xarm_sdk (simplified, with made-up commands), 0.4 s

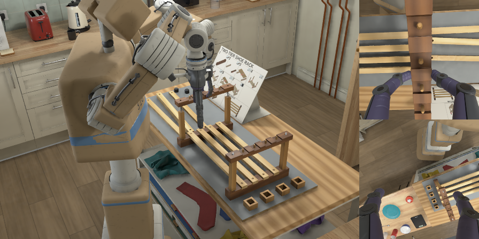R 283 -199 527, 0 0 -100, 0 100 0, 126, tips 0 -74 146, 0 74 147. L 372 399 260, 0 -1 -100, -42 91 0, 31, tips 0 28 145, 0 -19 146. Base. Camera 194 -1260 1161, 3 85 -53, 100 -6 -5
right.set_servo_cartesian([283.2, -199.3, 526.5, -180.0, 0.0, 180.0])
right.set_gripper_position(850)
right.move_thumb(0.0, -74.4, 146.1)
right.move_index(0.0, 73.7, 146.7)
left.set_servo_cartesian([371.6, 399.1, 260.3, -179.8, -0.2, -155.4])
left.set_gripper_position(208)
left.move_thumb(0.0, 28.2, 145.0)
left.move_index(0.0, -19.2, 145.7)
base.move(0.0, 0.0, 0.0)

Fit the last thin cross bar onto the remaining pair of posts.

right.set_servo_cartesian([283.7, -199.5, 526.3, -180.0, 0.0, 179.9])
right.move_index(0.0, 73.6, 146.8)
left.set_servo_cartesian([372.6, 399.6, 258.4, -179.7, -0.2, -155.6])
left.set_gripper_position(109)
left.move_thumb(0.0, -4.2, 130.5)
left.move_index(0.0, 24.5, 117.9)
